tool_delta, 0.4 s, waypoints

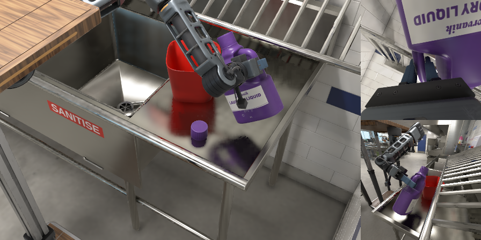R 233 763 973, 61 33 72, -72 62 32, 24. Camera 1891, 0 72 70, 100 1 0

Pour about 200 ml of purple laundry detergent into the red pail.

R445504498506503468477
